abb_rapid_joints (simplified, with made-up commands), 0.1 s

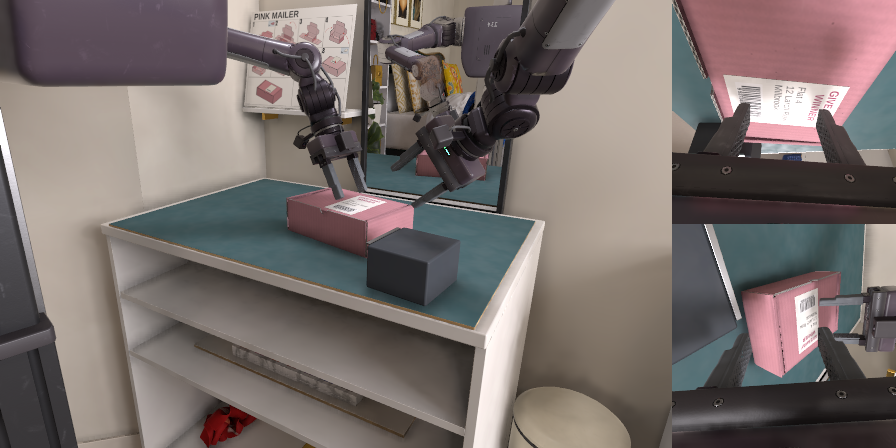R joints 93 44 -126 94 -16 32 -32, 496 -61 163, -4 76 -64, -4 64 76, 63. L joints 70 42 -87 81 -58 8 39, 540 126 109, 5 -47 -88, 100 5 2, 63. Torso joints 811. Base. Camera -113 -519 343, 65 69 -32, 73 -69 1
T_ROB_R: MoveAbsJ [93.4,44.3,-125.6,94.2,-15.9,31.8,-31.9], v10, fine, tool0;
T_ROB_R: g_MoveTo 63.5;
T_ROB_L: MoveAbsJ [70.0,42.5,-87.2,81.2,-58.1,8.0,38.8], v10, fine, tool0;
T_ROB_L: g_MoveTo 63.3;
Set_torso [811.0];
Set_base [0.0,0.0,0.0];

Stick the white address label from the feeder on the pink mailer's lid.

T_ROB_R: MoveAbsJ [93.7,46.9,-124.7,94.2,-18.3,33.9,-33.7], v200, fine, tool0;
T_ROB_R: g_MoveTo 80.1;
T_ROB_L: MoveAbsJ [69.9,41.6,-87.2,80.9,-58.0,7.7,39.2], v50, fine, tool0;
T_ROB_L: g_MoveTo 25.3;
Set_base [0.0,0.1,0.0];
